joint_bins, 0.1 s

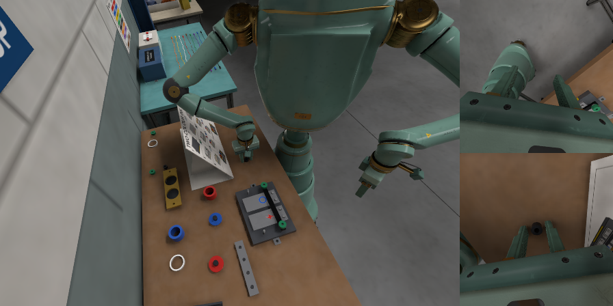R joints 54 48 -121 121 51 -73 87, 185 -215 16, 0 0 -100, 50 -86 0, 32. L joints 54 53 -82 118 90 -98 153, 337 225 142, -1 0 -100, 84 -54 0, 66. Torso joints 511. Base. Camera 802 -66 806, -61 -23 -76, -24 97 -10

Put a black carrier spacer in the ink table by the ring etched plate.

128 128 128 128 128 128 128 0 128 128 128 128 128 128 128 152 128 128 128 128
